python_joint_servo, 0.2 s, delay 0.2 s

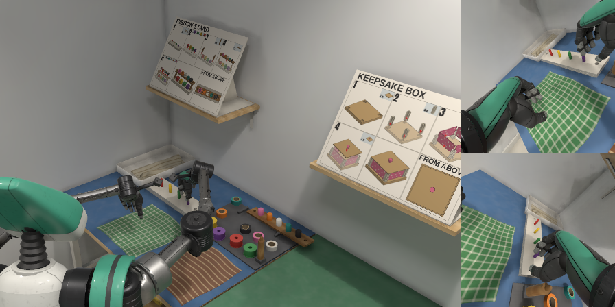R joints 112 38 -92 46 112 -52 -27, 779 -280 113, 12 9 -99, 87 48 15, 26, tips 15 26 124, 21 67 125, 4 68 125, -13 68 121, -28 70 109. L joints 110 -5 -85 64 47 -87 91, 657 -131 115, 13 -12 -98, -93 -35 -9, 26, tips 15 -26 125, 21 -67 125, 4 -67 126, -13 -68 122, -27 -70 109. Torso joints 115. Base. Camera -840 -535 1165, 88 5 -47, 6 -100 1
right.servo_j([1.961, 0.666, -1.602, 0.810, 1.953, -0.899, -0.466])
right.gripper.move(0.026)
right.move_thumb(0.015, 0.026, 0.124)
right.move_index(0.021, 0.067, 0.125)
right.move_middle(0.004, 0.068, 0.125)
right.move_ring(-0.013, 0.068, 0.121)
right.move_little(-0.028, 0.070, 0.109)
left.servo_j([1.915, -0.094, -1.476, 1.113, 0.828, -1.513, 1.596])
left.gripper.move(0.026)
left.move_thumb(0.015, -0.026, 0.125)
left.move_index(0.021, -0.067, 0.125)
left.move_middle(0.004, -0.067, 0.126)
left.move_ring(-0.013, -0.068, 0.122)
left.move_little(-0.027, -0.070, 0.109)
torso.move(0.115)
base.move(0.000, 0.000, 0.000)

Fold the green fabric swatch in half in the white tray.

right.servo_j([1.946, 0.645, -1.587, 0.820, 1.962, -0.944, -0.521])
right.gripper.move(0.043)
right.move_thumb(0.015, 0.019, 0.124)
right.move_index(0.021, 0.075, 0.125)
right.move_middle(0.004, 0.075, 0.125)
right.move_ring(-0.013, 0.075, 0.122)
right.move_little(-0.028, 0.078, 0.109)
left.servo_j([1.902, -0.055, -1.483, 1.195, 0.825, -1.615, 1.679])
left.gripper.move(0.042)
left.move_thumb(0.015, -0.018, 0.125)
left.move_index(0.021, -0.075, 0.125)
left.move_middle(0.004, -0.075, 0.126)
left.move_ring(-0.013, -0.076, 0.122)
left.move_little(-0.027, -0.078, 0.109)
